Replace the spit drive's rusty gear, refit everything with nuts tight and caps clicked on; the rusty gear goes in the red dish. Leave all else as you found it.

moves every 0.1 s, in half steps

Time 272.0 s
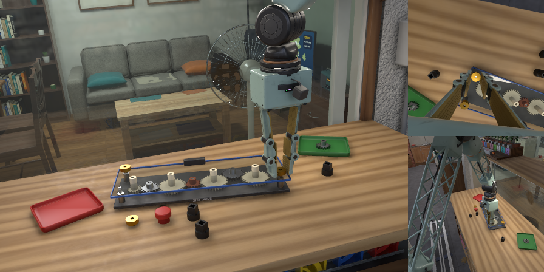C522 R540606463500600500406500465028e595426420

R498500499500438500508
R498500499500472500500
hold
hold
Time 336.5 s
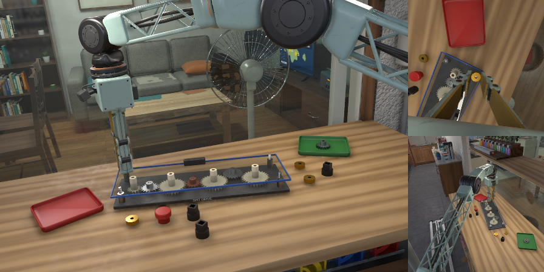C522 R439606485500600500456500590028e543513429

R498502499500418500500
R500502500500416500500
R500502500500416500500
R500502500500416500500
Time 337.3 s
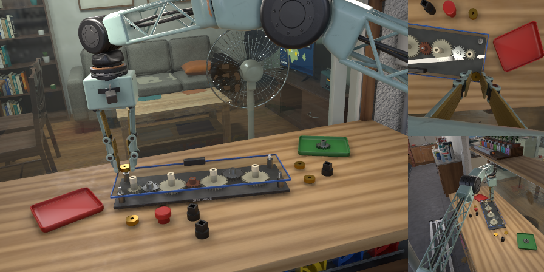C522 R439606485500600500401500488028e543513429

R500502500500418500500
R500502500500416500500
R498502499500420500510
R498502499500448500508
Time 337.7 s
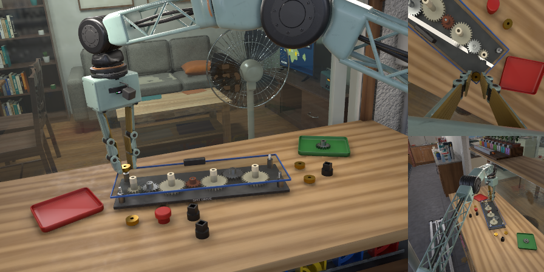C522 R439606485500600500424500435028e543513429

R500502500500480500500
hold
R500500500500504500500
R500498500500532500500
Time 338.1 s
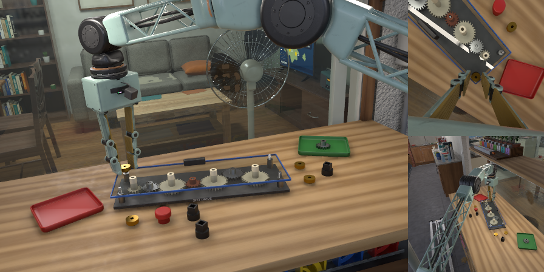C522 R439606484500600500424500435037e543513429

R500500500500564500500
R500500500500582500500
R500500500500584500500
R500500500500584500500
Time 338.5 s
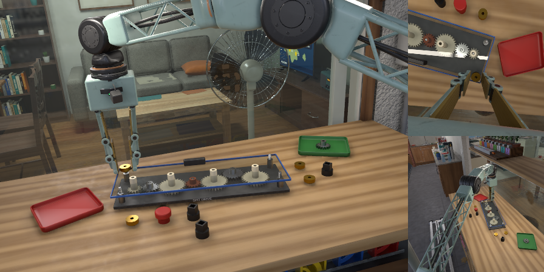C522 R439606485500600500401500488036e543513429

R500500500500584500500
R500500500500584500500
R500500500500584500500
R500500500500584500500
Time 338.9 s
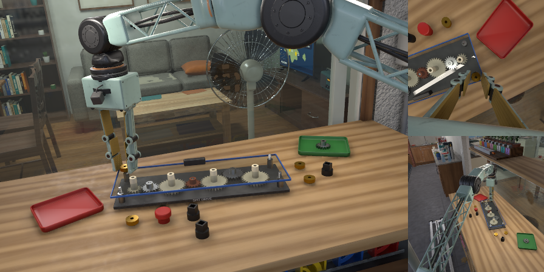C522 R439606485500600500412500548036e543513429

R500500500500582500500
R500500500500582500500
R500500500500584500500
R500500500500584500500
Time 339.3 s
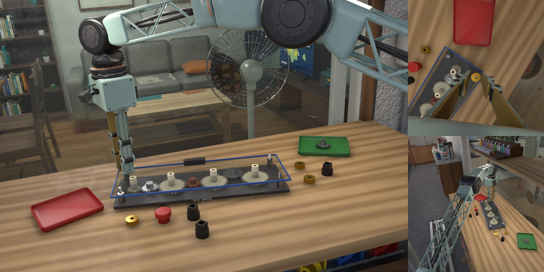C522 R439606485500600500456500590036e543513429

R500500500500584500500
R500500500500584500500
R500500500500584500500
R500500500500582500500
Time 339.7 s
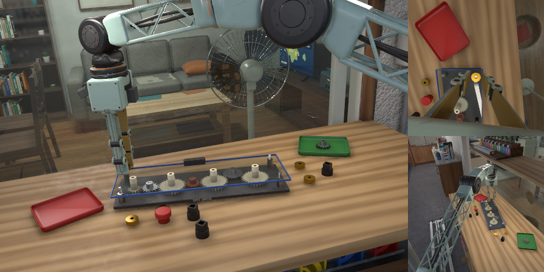C522 R439606485500600500517500599036e543513429

R500500500500582500500
R500500500500584500500
R500500500500584500500
R500500500500584500500
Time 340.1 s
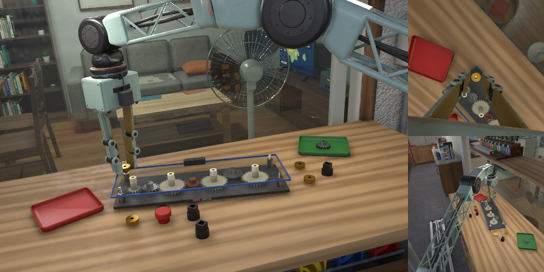C522 R439606485500600500571500571036e543513429

R500500500500584500500
R500500500500582500500
R500500500499582502500
R500500500499584502500
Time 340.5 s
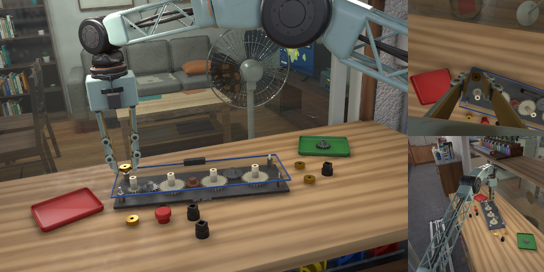C522 R439606485500600500599500517037e543513429

R500500500500584500500
R498500499500582500500
R500500500500584500500
R500498500500584500500
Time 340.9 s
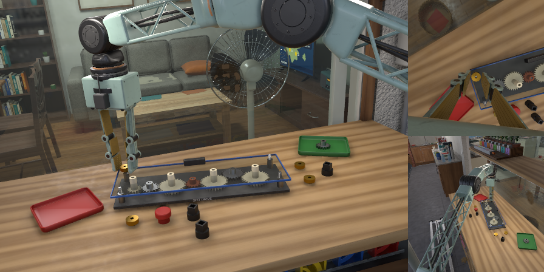C522 R439606485500600500590500456036e543513429

R500502500500584500500
R500502500500582500500
R500500500500582500500
R500500500500564500500
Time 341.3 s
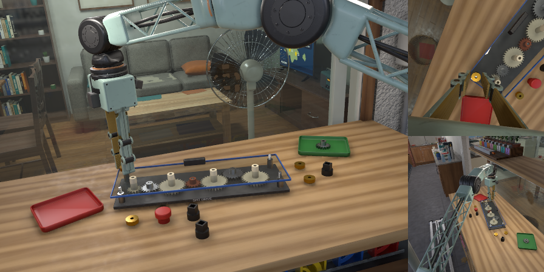C522 R439606484500600500549500413036e543513429

R500500500500532500500
hold
R500500500500500500500
R500500500500500500463
hold
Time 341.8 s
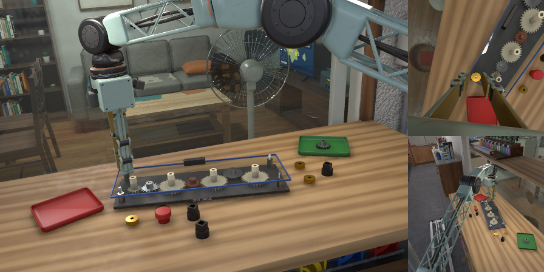C522 R439606484500600500542500409037e543513429

hold
hold
hold
hold
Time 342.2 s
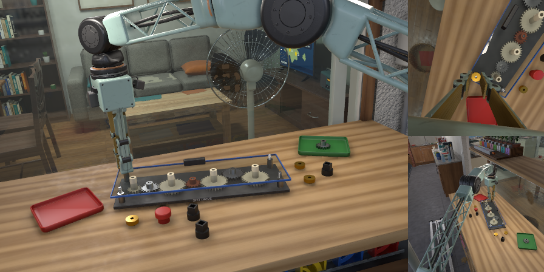C522 R439606484500600500542500409026e543513429

hold
hold
R500500500500466500500
R500500500500430500500
R500500500500416500500
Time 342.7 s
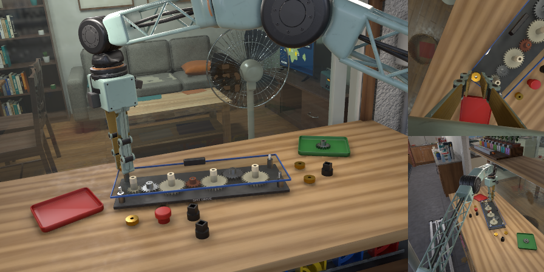C522 R439606484500600500563500422026e543513429

R500500500500416500500
R500500500500416500500
R499500502500416500500
R499500502500416500500
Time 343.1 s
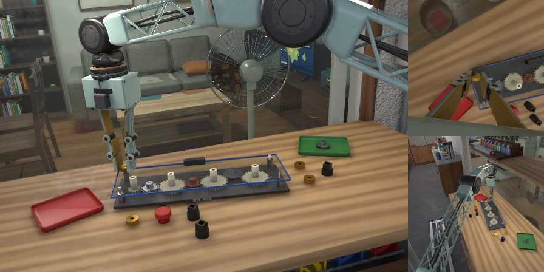C522 R439606484500600500596500473026e543513429

R499500502500416500500
R499500502500416500500
R499500502500416500500
R499500502500416500500
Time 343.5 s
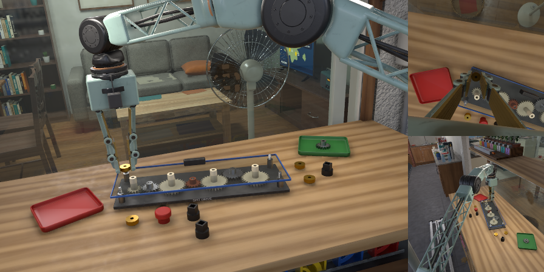C522 R439606484500600500594500534026e543513429

R499500502500418500500
R499500502500418500500
R497500501500416500500
R497500501500416500500
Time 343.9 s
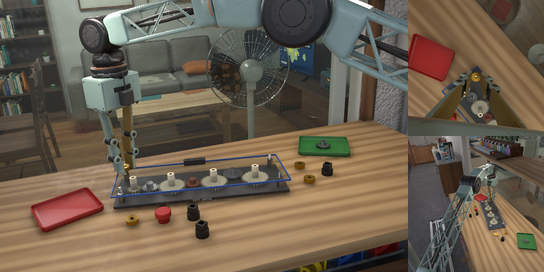C522 R439606484500600500557500582026e543513429

R497500501500416500500
R499500502500416500500
R499500502500416500500
R497500501500416500500
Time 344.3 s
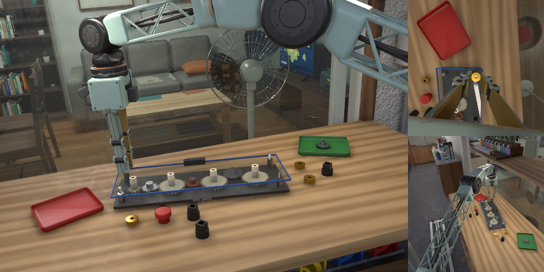C522 R439606485500600500498500600026e543513430

R498500499500416500500
R498500499500416500500
R498500499500418500500
R498500499500416500500
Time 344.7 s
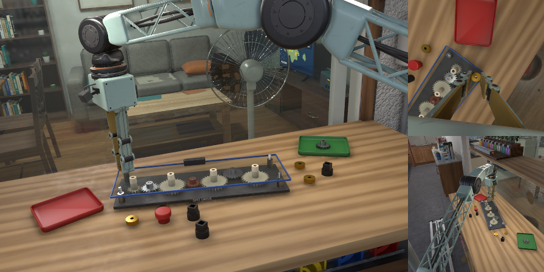C522 R439606485500600500441500581026e543514429

R498500499500416500500
R498500499500416500500
R498500499500418500500
R498500499500418500500
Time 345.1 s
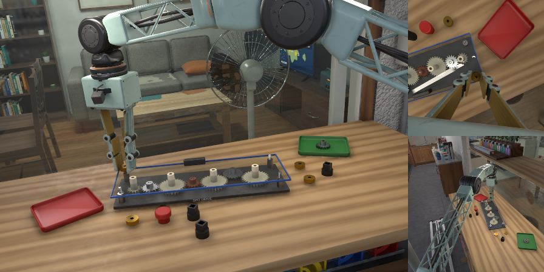C522 R439606485500600500405500531026e543514429

R498500499500416500500
R498500499499416502500
R498500499499416502500
R498500499500416500500
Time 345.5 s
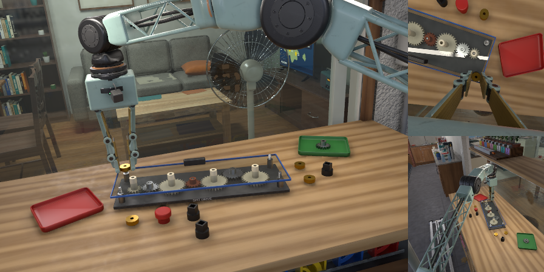C522 R439606485500600500405500470026e543514429

R498500499500416500510
R500500500499438502500
R500500500499472502500
R500500500500494500500
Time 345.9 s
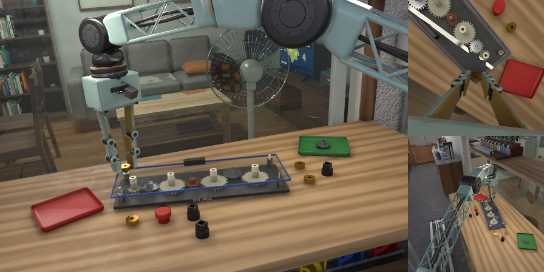C522 R439606485500600500426500432037e543513429

hold
R500500500500522500500
R500500500500556500500
R500500500500578500500
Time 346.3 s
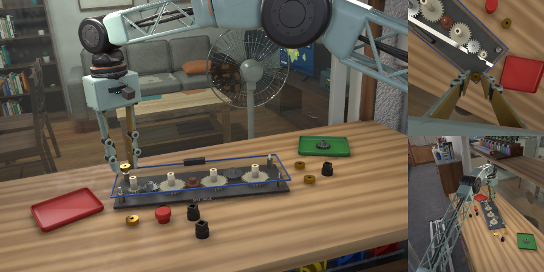C522 R439606485500600500415500447037e543513429

R500500500500584500500
R500500500500584500500
R500500500500584500500
R500502500500584500500
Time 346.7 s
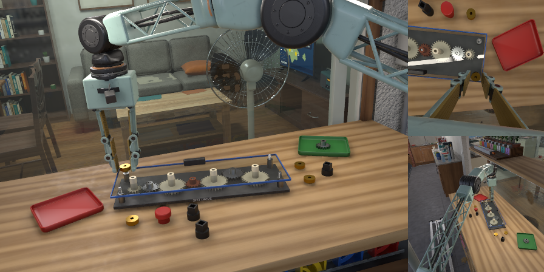C522 R439606485500600500400500507037e543513429

R500500500500582500500
R500500500500582500500
R500500500500584500500
R500500500500584500500
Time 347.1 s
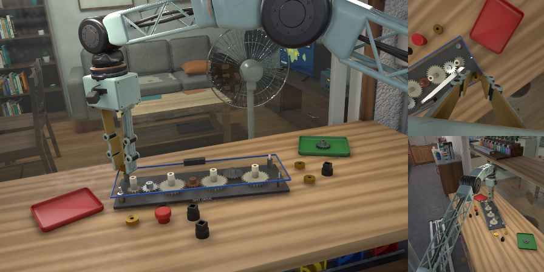C522 R439606485500600500422500563037e543513429

R500500500500584500500
R500500500500582500500
R500500500500584500500
R500500500500584500500
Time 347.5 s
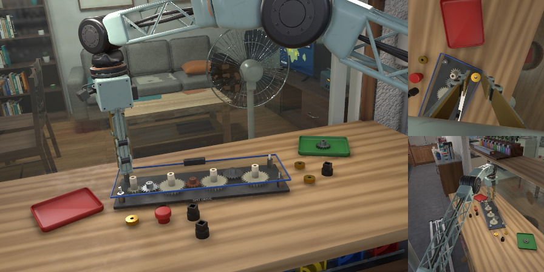C522 R439606485500600500473500596037e543513429

R500500500500584500500
R500500500500584500500
R500500500500582500500
R500500500500582500500
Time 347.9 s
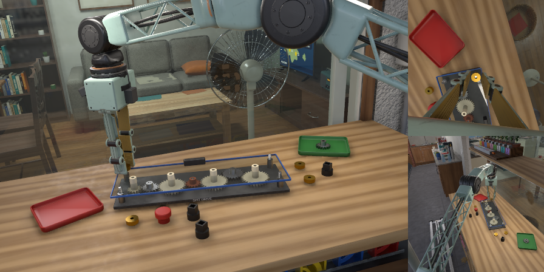C522 R439606485500600500534500594037e543513429

R500500500499584502500
R500500500499584502500
R500500500500584500500
R500500500500582500500
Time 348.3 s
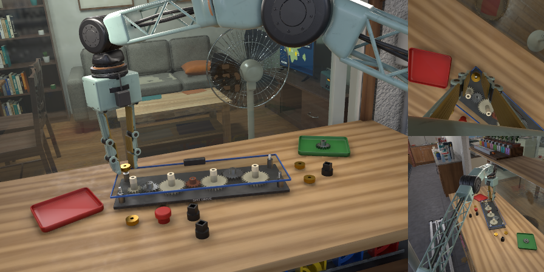C522 R439606485500600500583500556037e543513429

R500500500500584500500
R500498500500584500500
R500502500498582499500
R500502500500582500500
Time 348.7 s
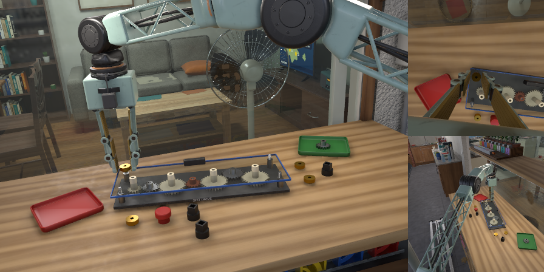C522 R439606484500600500600500498037e543513429

R500500500500584500500
R499498497500584500500
R500500500500580500500
R500500500500552500500
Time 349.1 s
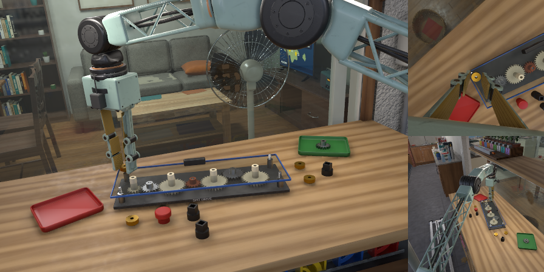C522 R439606484500600500581500441037e543513429

R500498500500520500500
hold
R500500500500500500463
hold
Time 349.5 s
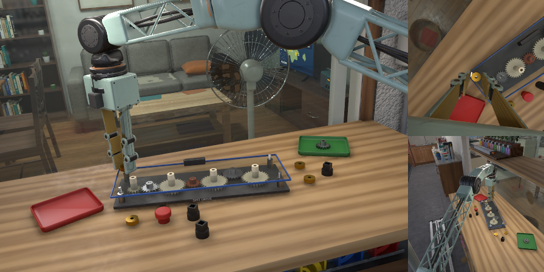C522 R439606484500600500575500434037e543514429

hold
hold
hold
hold
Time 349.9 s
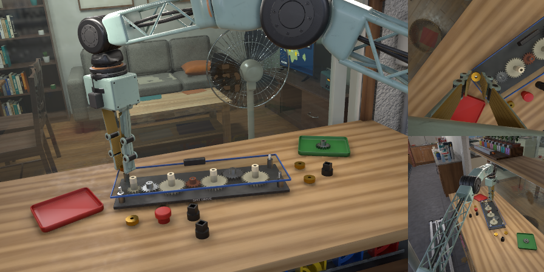C522 R439606484500600500575500434027e543514429

hold
hold
R500500500499464502500
R500500500499430502500
R499500502500416500500
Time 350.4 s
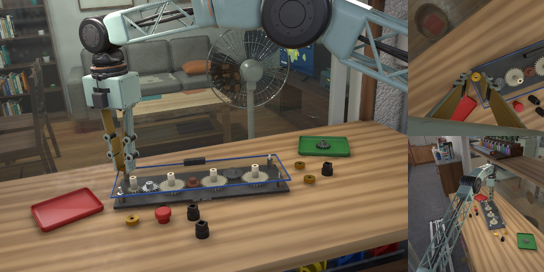C522 R439606484500600499592500461027e543513430

R499500502502416501500
R499500502502416501500
R499500502502416501500
R499500502500418500500
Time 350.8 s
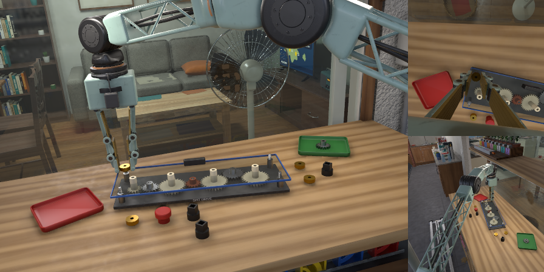C522 R439606485500600500597500522027e543513429

R500500500500416500500
R500500500500416500500
R500500500500416500500
R500500500500418500500
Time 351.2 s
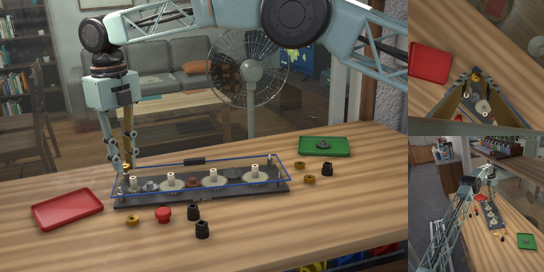C522 R439606485500600500567500575026e543513429

R500500500500418500500
R500500500500416500500
R500500500500416500500
R500500500500416500500
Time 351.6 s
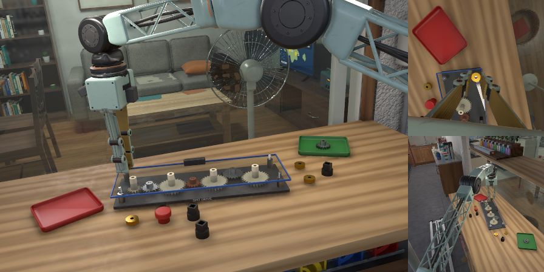C522 R439606485500600500511500599026e543513429

R500500500500416500500
R500500500500416500500
R500500500500416500500
R500500500500416500500
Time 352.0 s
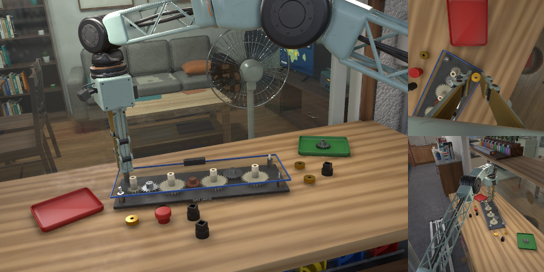C522 R439606485500600500451500587026e543513429

R500500500500416500500
R500500500500416500500
R500500500500416500500
R500500500500418500500
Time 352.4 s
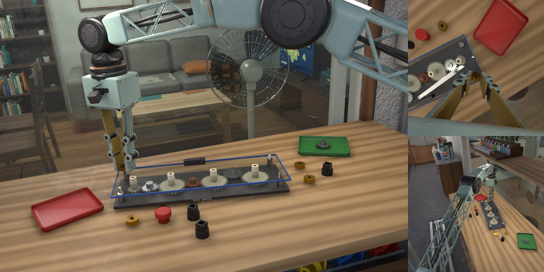C522 R439606484500600500409500542026e543513429

R500500500500418500500
R500500500500416500500
R500500500500416500500
R500500500500416500500
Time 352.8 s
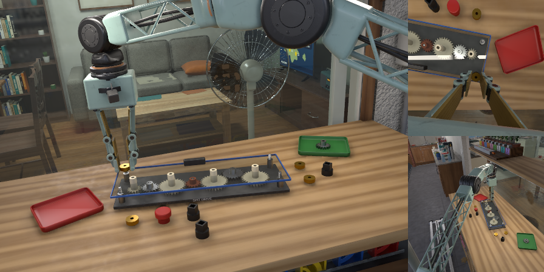C522 R439606484500600500402500482026e543513429

R500500500500416500500
R500500500500416500500
R499500502500430500510
R499500502500462500500
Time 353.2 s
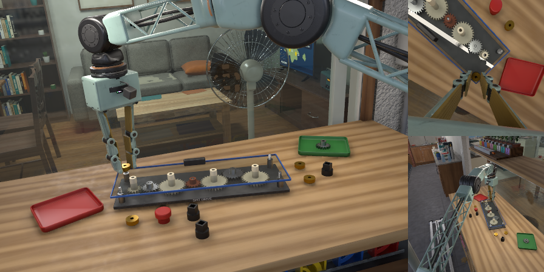C522 R439606485500600500425500434034e543513429

R500500500500488500500
hold
R500500500500514500500
R500500500500546500500
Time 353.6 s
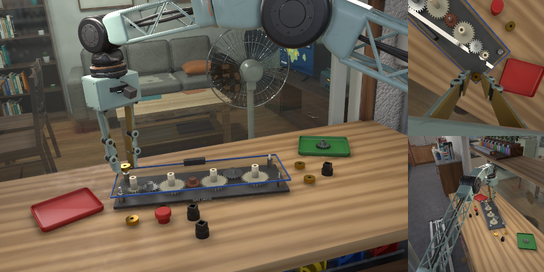C522 R439606485500600500422500438037e543513429

R500502500500572500500
R500500500500584500500
R500500500500584500500
R500500500500584500500
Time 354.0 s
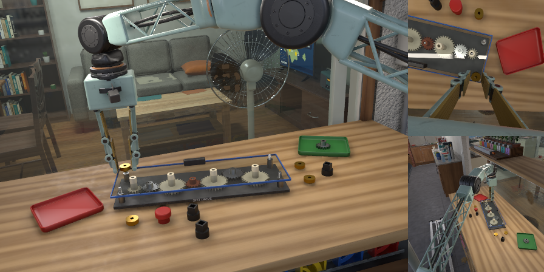C522 R439606485500600500400500494037e543513429

R500498500500584500500
R500500500500584500500
R500500500500584500500
R500500500500582500500
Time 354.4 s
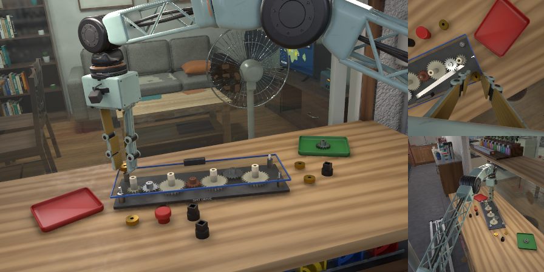C522 R439606485500600500415500553037e543513429

R500502500500582500500
R500500500500584500500
R500498500500584500500
R500500500500584500500
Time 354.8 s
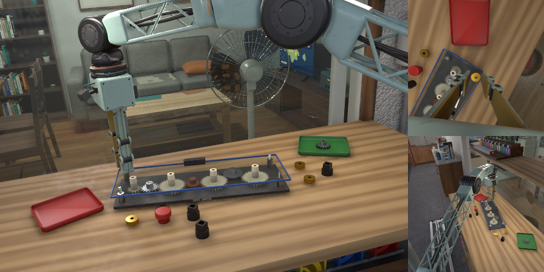C522 R439606485500600500462500592037e543513429

R500500500500584500500
R500500500500584500500
R500500500500582500500
R500500500500582500500
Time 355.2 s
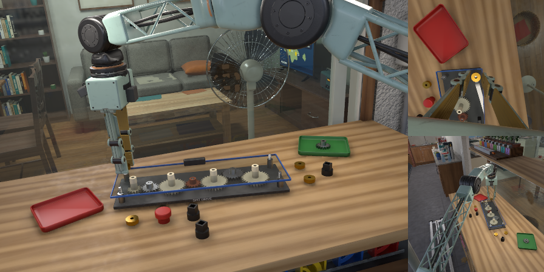C522 R439606485500600500522500598037e543513429

R500500500500584500500
R500500500500584500500
R500500500500584500500
R500500500500584500500
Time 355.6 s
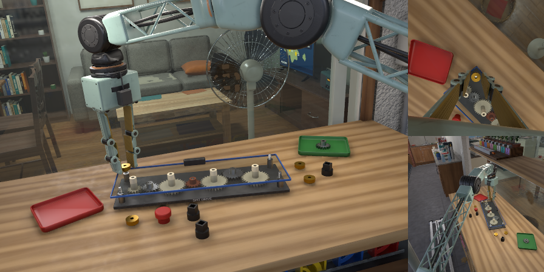C522 R439606485500600500575500566037e543513429

R500500500500584500500
R500500500500582500500
R500500500500582500500
R500500500500584500500
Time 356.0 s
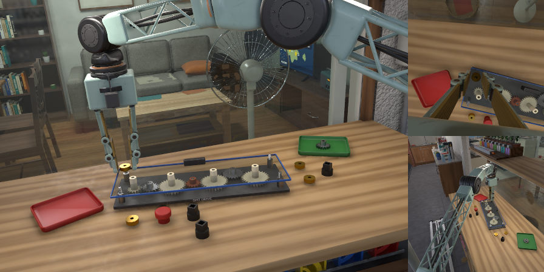C522 R439606485500600500599500511037e543514429

R500500500500584500500
R500500500500584500500
R500500500500584500500
R500502500500584500500
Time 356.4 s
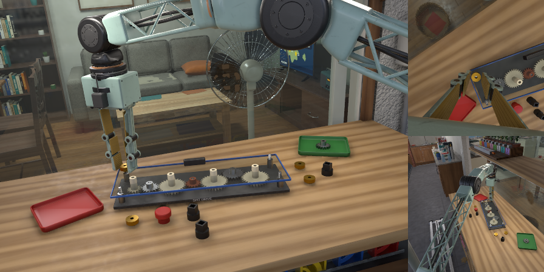C522 R439606485500600500587500450037e543514429

R500502500500582500500
R500500500500582500500
R500498500500580500500
R500500500500554500500
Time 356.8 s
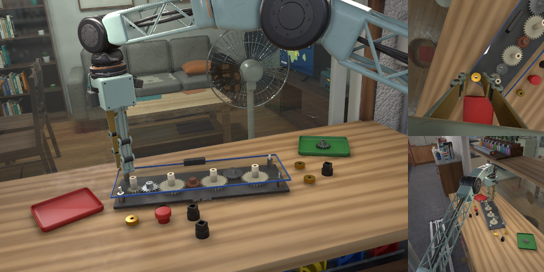C522 R439606485500600500545500411037e543514430

hold
hold
R500498500502498501463
hold
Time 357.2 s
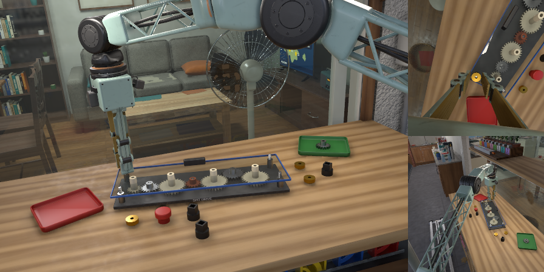C522 R439606485500600500542500409037e543513429

R500498500500500500500
R500502500
hold
hold
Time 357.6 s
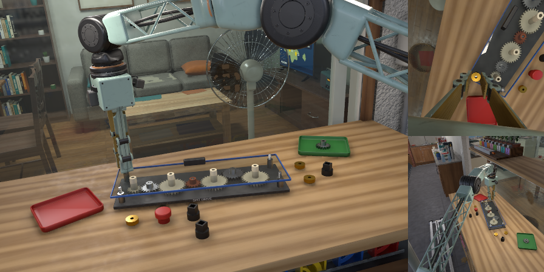C522 R439606485500600500542500409028e543513429

hold
hold
R500502500500466500500
R500502500500432500500
R500502500500416500500
